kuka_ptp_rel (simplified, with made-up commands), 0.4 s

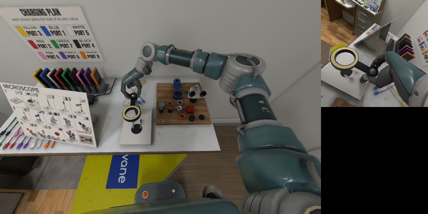R joints 86 22 -93 77 119 -61 -38, 525 81 186, -21 1 -98, 4 100 1, 29, tips 14 23 124, 24 68 126, 6 67 125, -10 43 55, -22 42 51. Torso joints 686. Base. Head -6 55. Camera 120 -15 639, 58 -6 -81, -10 -99 -1

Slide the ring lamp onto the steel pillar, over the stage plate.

PTP_REL {A1 -5.84, A2 -8.94, A3 2.22, A4 -22.50, A5 11.01, A6 -16.37, A7 -5.53}
GRIP(14.8)
SET_thumb({thumb_x -1.5, thumb_y -14.4, thumb_z 7.1})
SET_index({index_x 1.2, index_y 7.4, index_z 2.6})
SET_middle({middle_x 0.4, middle_y 6.8, middle_z 2.3})
